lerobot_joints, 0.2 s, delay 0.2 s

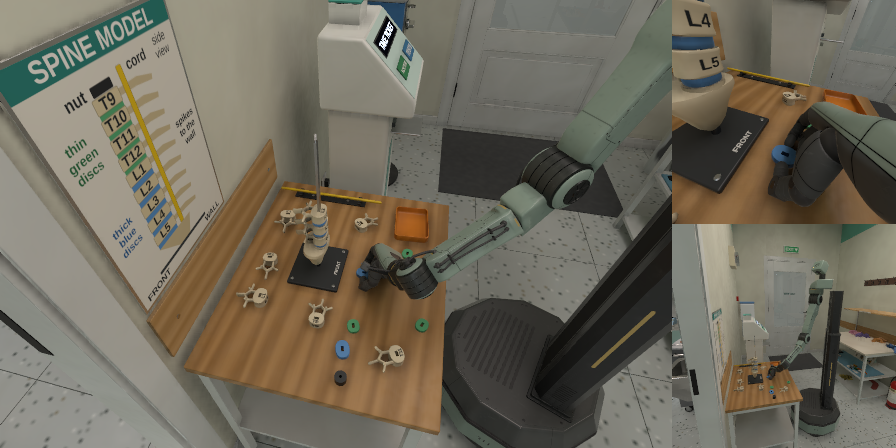R joints -59 20 45 -49 -76 152, 491 335 0, 45 17 -88, 39 -92 3, 16, tips 23 32 128, 23 80 130, 8 52 82, -13 49 73. Torso joints 737. Base. Camera 179 884 825, 42 -57 -71, -81 -59 -1
{"j1.pos": -58.9, "j2.pos": 20.3, "j3.pos": 45.3, "j4.pos": -48.7, "j5.pos": -76.4, "j6.pos": 152.1, "grip.pos": 14, "thumb_x.pos": 22.9, "thumb_y.pos": 31.6, "thumb_z.pos": 128.2, "index_x.pos": 23.0, "index_y.pos": 80.2, "index_z.pos": 130.5, "middle_x.pos": 8.0, "middle_y.pos": 52.4, "middle_z.pos": 81.7, "ring_x.pos": -13.5, "ring_y.pos": 49.2, "ring_z.pos": 72.6, "t1.pos": 737.1, "forward.pos": 0.0, "left.pos": 0.0, "turn_left.pos": 0.0}

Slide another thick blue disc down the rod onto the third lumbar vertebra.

{"j1.pos": -58.8, "j2.pos": 15.6, "j3.pos": 60.6, "j4.pos": -47.4, "j5.pos": -82.7, "j6.pos": 143.2, "grip.pos": 13, "thumb_x.pos": 22.7, "thumb_y.pos": 31.9, "thumb_z.pos": 127.5, "index_x.pos": 23.9, "index_y.pos": 77.0, "index_z.pos": 129.2, "middle_x.pos": 8.0, "middle_y.pos": 53.0, "middle_z.pos": 81.3, "ring_x.pos": -13.4, "ring_y.pos": 49.2, "ring_z.pos": 72.4, "t1.pos": 737.2, "forward.pos": -0.3, "left.pos": 0.0, "turn_left.pos": 0.0}
